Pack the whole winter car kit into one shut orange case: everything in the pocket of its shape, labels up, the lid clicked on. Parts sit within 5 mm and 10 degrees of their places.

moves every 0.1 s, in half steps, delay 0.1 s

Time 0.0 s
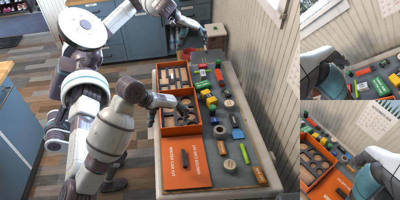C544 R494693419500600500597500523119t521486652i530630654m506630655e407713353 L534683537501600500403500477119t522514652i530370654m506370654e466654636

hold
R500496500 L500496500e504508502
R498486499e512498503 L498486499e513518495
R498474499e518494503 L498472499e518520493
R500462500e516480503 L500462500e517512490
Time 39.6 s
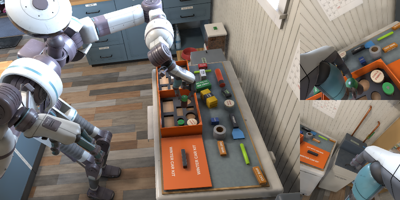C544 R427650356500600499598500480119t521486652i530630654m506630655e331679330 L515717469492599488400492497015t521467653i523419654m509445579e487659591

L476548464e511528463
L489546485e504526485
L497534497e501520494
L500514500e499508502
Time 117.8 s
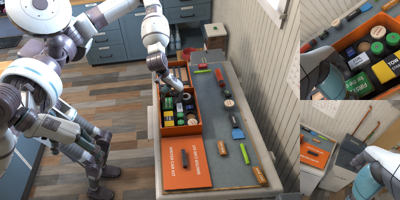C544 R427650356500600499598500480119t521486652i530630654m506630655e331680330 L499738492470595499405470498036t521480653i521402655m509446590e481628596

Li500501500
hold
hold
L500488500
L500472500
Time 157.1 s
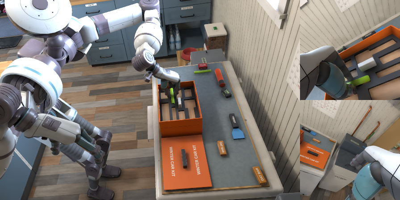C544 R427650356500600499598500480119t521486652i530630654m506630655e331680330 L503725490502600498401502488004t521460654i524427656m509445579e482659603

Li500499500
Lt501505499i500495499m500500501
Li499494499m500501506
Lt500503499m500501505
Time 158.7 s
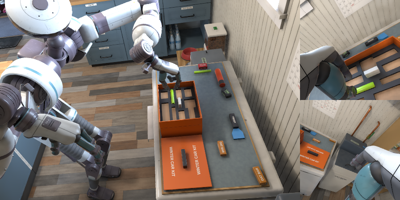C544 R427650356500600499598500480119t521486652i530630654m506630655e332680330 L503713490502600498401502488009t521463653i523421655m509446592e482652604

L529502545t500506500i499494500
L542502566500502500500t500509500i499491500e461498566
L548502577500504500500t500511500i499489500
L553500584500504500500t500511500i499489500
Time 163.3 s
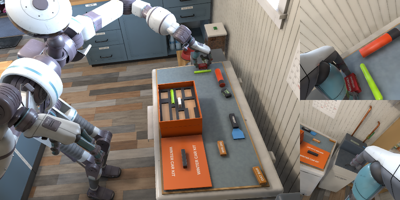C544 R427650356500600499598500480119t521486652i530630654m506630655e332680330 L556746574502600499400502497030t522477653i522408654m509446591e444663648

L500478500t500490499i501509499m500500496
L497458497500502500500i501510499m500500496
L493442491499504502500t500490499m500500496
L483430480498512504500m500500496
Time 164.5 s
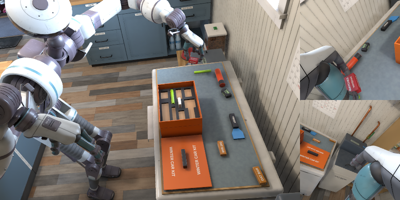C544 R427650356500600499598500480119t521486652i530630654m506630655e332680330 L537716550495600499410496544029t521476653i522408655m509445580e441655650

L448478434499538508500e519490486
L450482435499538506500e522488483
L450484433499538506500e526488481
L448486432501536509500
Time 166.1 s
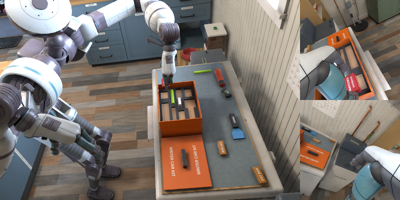C544 R427651356500600499598500480119t521486652i530630654m506630655e331680330 L494712496487598518495481598029t521476653i522408655m509445580e471652621

L487542484499508502500
L494532498
L499516502500500500500
hold
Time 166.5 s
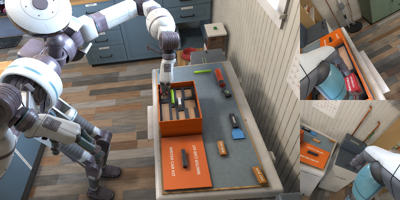C544 R427650356500600499598500480119t521486652i530630654m506630655e331680330 L493719495487597518498481598029t521476653i522408655m509445580e473655619

hold
hold
L499512497498500499500e499500502
L499524497494500498500e497506503
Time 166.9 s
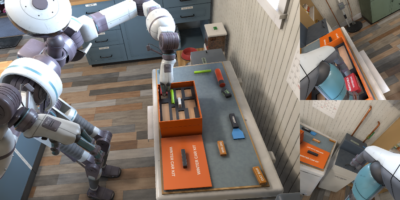C544 R427650356500600499598500480119t521486652i530630654m506630655e331680330 L493720494488598518498482598029t521476653i522408655m509445580e473655619

L498522499
L499512502
L503506497
L507502494501500498500
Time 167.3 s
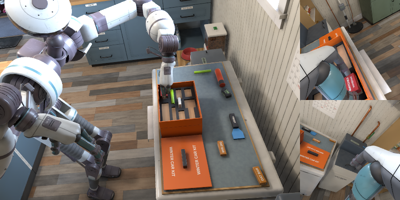C544 R427650356500600499598500480119t521486652i530630654m506630655e331680330 L493723494488598516498483599029t521476653i522408655m509445580e472657619

L504502495501502494500
L498502499501502487500
L493502501500502485500
L493502501499502487500
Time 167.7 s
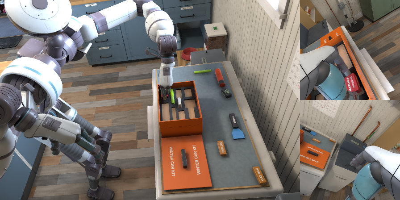C544 R427650356500600499598500480119t521486652i530630654m506630655e331680330 L493724493496598517498483599030t522477653i522409655m509445580e472656620

L496502500499500491500
hold
hold
Lt501492499i501507499m500499499
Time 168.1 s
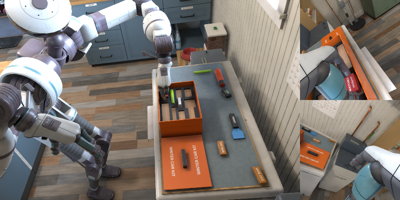C544 R427650356500600499598500480119t521486652i530630654m506630655e331680330 L493724493500599517497483599030t522477653i522409655m509445579e472656620

Lt500497500i500502500m500500499
Lt500501500i500499500m500501500
Lm500501501
Lt500501500i500499500
Lt500501500
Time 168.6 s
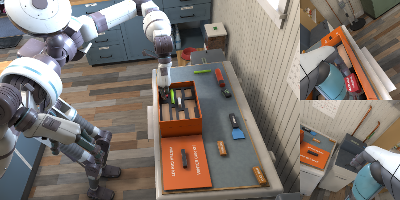C544 R427650356500600499598500480119t521486652i530630654m506630655e331680330 L493724493500599517498483599032t521479653i522407655m509445580e472656620

Lt500503500i499497500
Lt500504500i499495500
hold
Lt500501500i500496500
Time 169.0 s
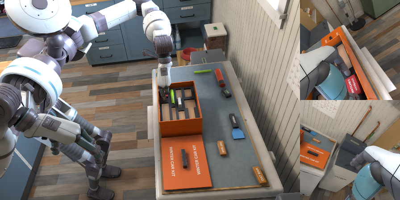C544 R427650356500600499598500480119t521486652i530630654m506630655e331680330 L493724493500599517497483599037t521482653i521404655m509445580e472656620

L500498500t500499500
L500486500
L500468500m500500502
L506452501500498500500i500501500m500501507
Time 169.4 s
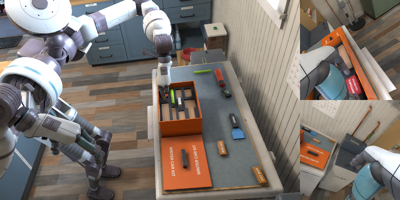C544 R427650356500600499598500480119t521486652i530630654m506630655e331680330 L493721494500599517497483599038t521481653i521402655m509445580e472655621

L514444502500492500500m500501509e497472507
L528452505498482499500m500501509e494474508
L543466507497472501500m500499506e492480508
L555478508496466500500m500499504
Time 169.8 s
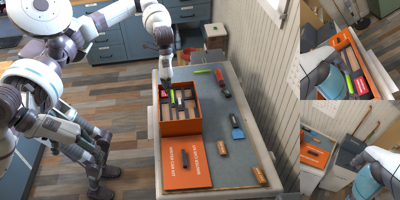C544 R427650356500600500598499480119t521486652i530630654m506630655e332680330 L498711495498599515485485598037t521481653i521403655m509446590e471650622

L558490507496464498500
L557502509496464498500
L559500510497464497500
L559502510497464497500
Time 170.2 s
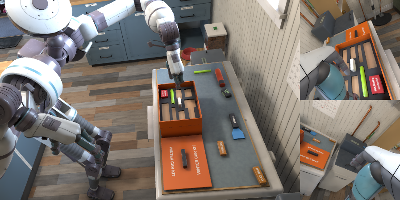C544 R427650356500600499598500480119t521486652i530630654m506630655e331680330 L511709496494599511460487591037t521481653i521403655m509446592e470650623

L557504509495464496500e500498500
L559506510495464496500e501496498
L559506510498464495500e502496494
L559502510498464495500
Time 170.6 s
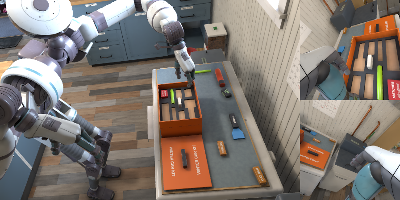C544 R427650356501600499598499480119t521486652i530630654m506630655e331679330 L523710498494600507437491577037t521481653i521403655m509446592e470649622

L555508508497464497500
L555510508497464497500
L558506507498464495500
L557506509499462493500e511496485
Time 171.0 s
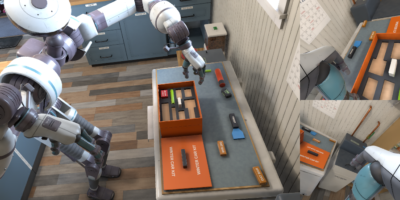C544 R427650356500600499598500480119t521486652i530630654m506630655e331680330 L535711500494600503419493558037t521481653i521403655m509446592e472650620

L557506509499462493500
L555506508498464495500
L555508508500464496500
L558508507501464494500
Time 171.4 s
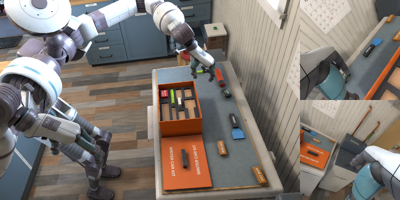C544 R427650356500600499598500480119t521486652i530630654m506630655e331680330 L547712502497600501406497534037t521481653i521403655m509446592e475650616

L558508507501464494500e519496471
L556510507500464496500
L555512508500464496500
L556514507501464494500
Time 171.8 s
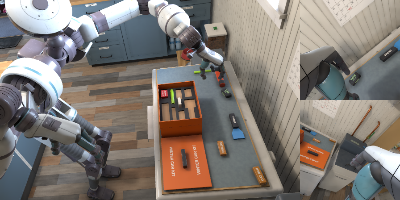C544 R427650356500600499598499480119t521486652i530630654m506630655e332680330 L560714504500600499400500508037t521481653i521403655m509446592e479650609

L555522508502464494500
L556528507502464494500e525512452
L554534506502466494500e521508455
L548542505502468494500
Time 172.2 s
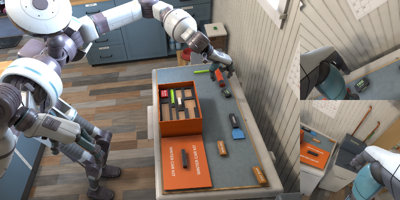C544 R427650356500600499598500480119t521486652i530630654m506630655e332680330 L572719506503600500402503482037t521481653i521403655m509446592e484653600

L539548506502474496500
L525552502502482496500
L514546502502490496500
L504530500
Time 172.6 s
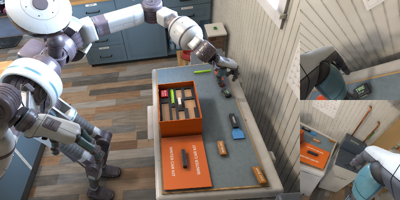C544 R427650356500600499598500480119t521486652i530630654m506630655e331680330 L578729506505600501405505468037t521481653i521403655m509446592e487658593

L502510501
hold
hold
hold
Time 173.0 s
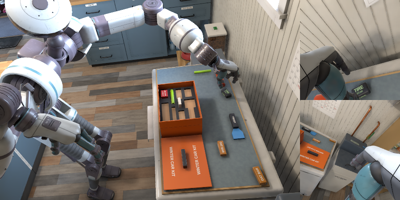C544 R427650356500600499598500480119t521486652i530630654m506630655e331680330 L579731507505600502405505468037t521481653i521403655m509446592e487659593

hold
L499524502499500502500t500497500i500504500
L499546502498498504500t500495500i500505500e502516496
L499558502t500499500i500501500e503522493
L500552500498500499500t500495499i500505499m500500499e499522497
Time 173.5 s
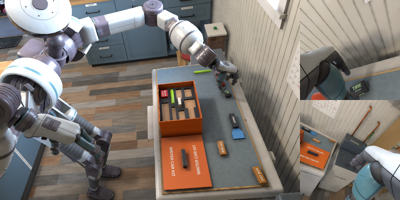C544 R427651356500600499598500480119t521486652i530630654m506630655e332680330 L578737507504600501406504467032t521478653i521406655m509446592e487662592

L500544500t500499500i500502500m500500501e499520497
L500534500t500499500
L498520499t500497500i500504500m500500499
Lt500499500i500500499m499500500
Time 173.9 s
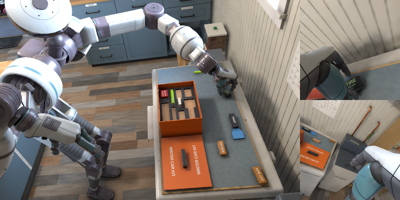C544 R427651356500600499598500480119t521486652i530630654m506630655e331680330 L578746507504600500406504467030t521477653i522408655m509446593e487665591

hold
Li500498500m500500501
Lt500499500i500501500
Lt500496500i500503500
Li500504500
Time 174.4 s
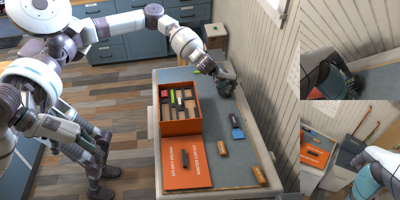C544 R427650356500600499598500480119t521486652i530630654m506630655e331680330 L578746507504600500406504467028t521475653i522409654m509446593e487665592

Lt500496500
Lt500497500i500503500
Lt500497500i501504500
Lt500497500
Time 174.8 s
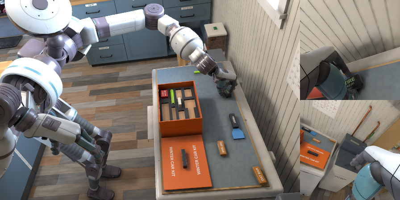C544 R427650356500600499598500480119t521486652i530630654m506630655e331680330 L578746507504600500406504467021t522470653i522413654m509446593e487665592

Lt500497500i501503500
Lt500497500i500503500
Lt500496500i500503500
Lt500499500i499500500
Lt500495499i500504499m500500498
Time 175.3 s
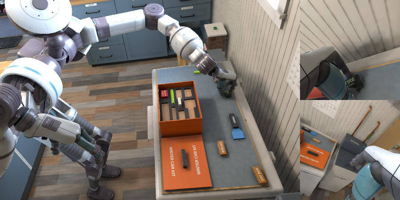C544 R427650356500600499598500480119t521486652i530630654m506630655e331680330 L578746507504600500406504467017t522468653i523416655m509446593e487665592

Lt500491498i501509498m500501496
Lt500490498i501511498
L500498500t501489498i502511498m500500496
L500484500m500500496
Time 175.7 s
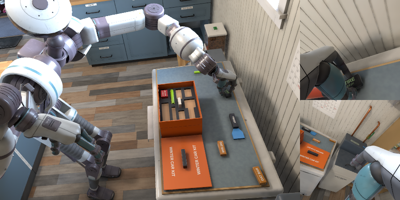C544 R427650356500600499598500480119t521486652i530630654m506630655e331680330 L578746507504600500406504467015t521467653i523417654m509446589e487665592

L500468500500502500500m500500496
L496452498499508502500i501511497m500500496
L490444498499518502500e492468525
L486444498499526502500m500500496
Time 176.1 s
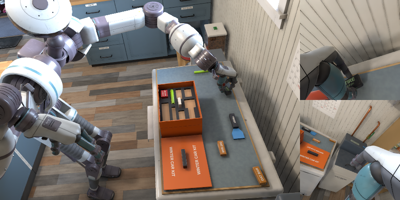C544 R427650356500600500598500480119t521486652i530630654m506630655e331680330 L577737506503600500404503474015t521467653i523417654m509446584e486661595

L481452498498532504500
L479464498498536504500t501488497m500500497
L481470498498538504500m500499498
L482478497498538504500e483486534
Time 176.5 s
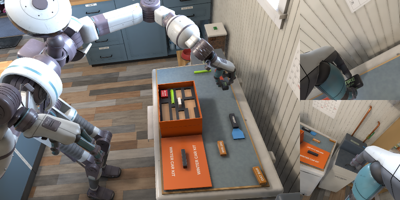C544 R427650356500600500598500480119t521486652i530630654m506630655e331680330 L573728506501600499400501499015t521466653i523417654m509446580e483657602

L482480497498538504500m500498498e485486530
L480482496498538504500e486490527
L480484496498536506500e488496523
L480484496498536506500e490496519
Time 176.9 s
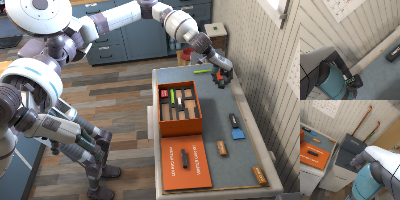C544 R427650356500600499598499480119t521486652i530630654m506630655e332680330 L569724505499600499403499526015t521466653i523417654m509444578e480655608

L479486498500538504500e490498518
L480488496500538504500e492496514
L480488496498538504500e493498512
L480488496498536504500e493502512
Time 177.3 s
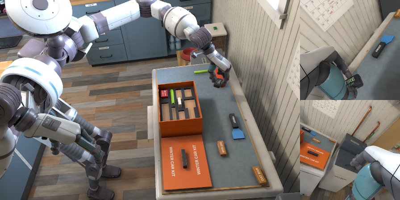C544 R427650356500600499598500480119t521486652i530630654m506630655e332680330 L564722504496600500414497552015t521466653i523417654m509444578e478654611

L480488496500536504500e494502508
L480490496502538505500e499502502
L480488496500538504500e499504502
L478490495500538504500e500506500
